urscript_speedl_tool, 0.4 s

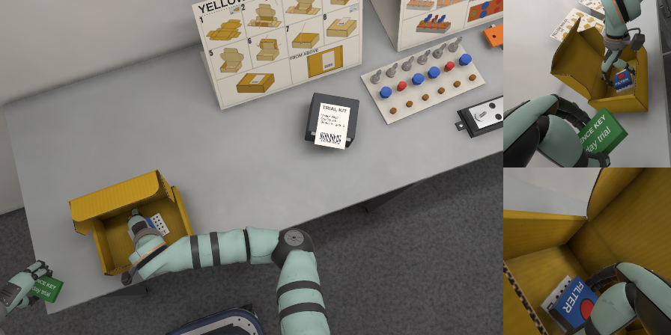R -268 1058 136, 0 100 0, -54 0 84, 74, tips 13 -4 105, 18 82 105, 3 82 105. L -447 930 6, 2 100 5, -36 5 -93, 40, tips 13 -13 104, 17 -65 105, 3 -66 105. Base. Camera 1932, 0 96 28, 100 0 0

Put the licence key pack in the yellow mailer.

speedl(in_tool([-0.005, -0.008, -0.059, 0.00, 0.00, 0.00]), a=5) # right
rq_move(22) # right
set_thumb([0.000, 0.000, 0.000]) # right
set_index([0.000, 0.000, 0.000]) # right
set_middle([0.000, 0.000, 0.000]) # right
speedl(in_tool([0.000, 0.000, 0.000, 0.00, 0.00, 0.00]), a=5) # left
rq_move(175) # left
set_thumb([0.000, 0.000, 0.000]) # left
set_index([0.000, 0.000, 0.000]) # left
set_middle([0.001, 0.004, 0.000]) # left
set_base([0.000, 0.000, 0.000])
